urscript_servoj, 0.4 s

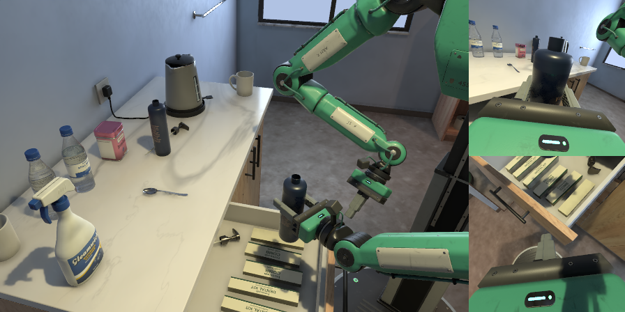R joints 4 47 -95 118 -38 -85 -68, 196 -215 123, 62 -13 -77, -18 -98 1, 0. L joints 57 -7 -123 64 -131 -39 15, 394 -310 257, -17 -99 0, -99 17 -1, 55. Torso joints 918. Camera 951 36 850, -59 -56 -58, -69 73 0
servoj([0.0620, 0.8240, -1.6613, 2.0634, -0.6686, -1.4757, -1.1804]) # right
rq_move(255) # right
servoj([1.0012, -0.1194, -2.1516, 1.1100, -2.2898, -0.6784, 0.2559]) # left
rq_move(129) # left
set_torso([0.918])

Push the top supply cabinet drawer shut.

servoj([0.0753, 0.8350, -1.6390, 1.9309, -0.6504, -1.3538, -1.1112]) # right
servoj([1.0010, -0.1200, -2.1517, 1.1091, -2.2899, -0.6790, 0.2563]) # left
rq_move(141) # left
